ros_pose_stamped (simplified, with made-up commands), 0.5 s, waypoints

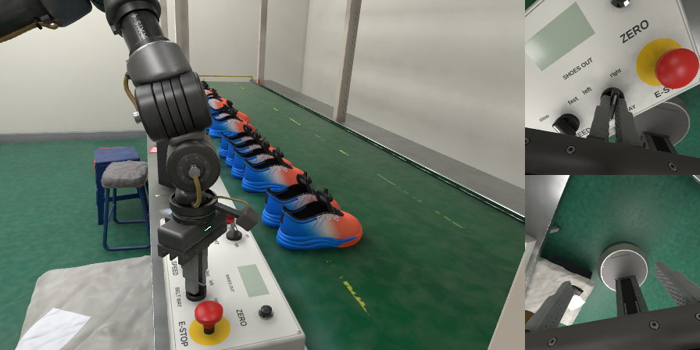R 456 14 1176, 0 0 -100, 0 -100 0, 110. L 459 481 856, 0 0 -100, 0 -100 0, 9. Camera 760 104 1236, -42 83 -37, 88 47 5
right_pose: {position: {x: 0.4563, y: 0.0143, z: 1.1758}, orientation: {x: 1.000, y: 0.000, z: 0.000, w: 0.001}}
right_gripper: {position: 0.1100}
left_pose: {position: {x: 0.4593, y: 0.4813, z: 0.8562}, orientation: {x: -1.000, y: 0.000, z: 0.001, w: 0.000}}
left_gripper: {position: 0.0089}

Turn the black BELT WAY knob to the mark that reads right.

right_pose: {position: {x: 0.4567, y: 0.0139, z: 1.1758}, orientation: {x: 1.000, y: 0.000, z: 0.000, w: 0.000}}
left_pose: {position: {x: 0.4601, y: 0.4805, z: 0.8560}, orientation: {x: -1.000, y: 0.000, z: 0.001, w: 0.000}}
left_gripper: {position: 0.0359}
